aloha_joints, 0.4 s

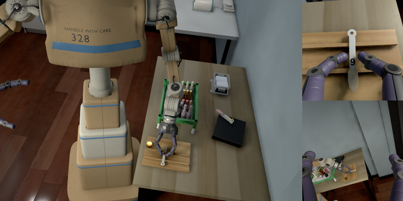R joints 34 49 -3 87 -78 38 154, 427 -248 478, 23 97 -7, 87 -24 -43, 126, tips 0 -74 146, 0 74 147. L joints -19 15 -1 93 -20 -30 101, 340 283 31, 61 -19 -77, -30 -96 0, 16, tips 0 17 146, 0 -16 147. Torso joints 633. Base. Camera 1113 33 1123, -71 15 -69, 14 99 7
[-0.339, 0.260, -0.025, 1.622, -0.350, -0.517, 1.762, 0.13, 0.000, 0.017, 0.146, 0.000, -0.016, 0.147, 0.590, 0.852, -0.050, 1.525, -1.363, 0.664, 2.688, 1.00, 0.000, -0.074, 0.146, 0.000, 0.074, 0.147, 0.633, 0.000, 0.000, 0.000]

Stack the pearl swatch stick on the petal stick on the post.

[-0.327, 0.254, -0.030, 1.585, -0.339, -0.495, 1.747, 0.13, 0.000, 0.016, 0.146, 0.000, -0.016, 0.147, 0.589, 0.852, -0.049, 1.525, -1.363, 0.664, 2.688, 1.00, 0.000, -0.074, 0.146, 0.000, 0.074, 0.147, 0.633, 0.000, 0.000, 0.000]
